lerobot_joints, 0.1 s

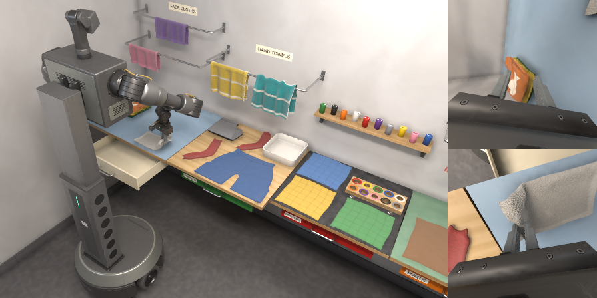R joints 56 17 -95 90 -62 -34 -24, 433 -74 854, 10 14 -99, 4 99 14, 11. L joints 4 38 -60 114 52 -47 -70, 476 270 937, 85 6 -53, -53 2 -85, 45. Torso joints 918. Base. Camera -884 -1323 2112, 68 42 -60, 54 -84 3
{"right_j1.pos": 56.1, "right_j2.pos": 17.2, "right_j3.pos": -95.0, "right_j4.pos": 90.3, "right_j5.pos": -62.5, "right_j6.pos": -34.4, "right_j7.pos": -23.9, "right_grip.pos": 10, "left_j1.pos": 4.2, "left_j2.pos": 37.7, "left_j3.pos": -59.7, "left_j4.pos": 113.8, "left_j5.pos": 52.0, "left_j6.pos": -47.0, "left_j7.pos": -70.5, "left_grip.pos": 41, "t1.pos": 917.8, "forward.pos": 0.0, "left.pos": 0.0, "turn_left.pos": 0.0}

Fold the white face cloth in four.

{"right_j1.pos": 57.7, "right_j2.pos": 11.8, "right_j3.pos": -93.8, "right_j4.pos": 88.7, "right_j5.pos": -67.1, "right_j6.pos": -34.1, "right_j7.pos": -18.8, "right_grip.pos": 8, "left_j1.pos": 4.2, "left_j2.pos": 37.6, "left_j3.pos": -59.7, "left_j4.pos": 113.8, "left_j5.pos": 52.1, "left_j6.pos": -47.0, "left_j7.pos": -70.6, "left_grip.pos": 41, "t1.pos": 917.8, "forward.pos": 0.0, "left.pos": 0.0, "turn_left.pos": 0.0}
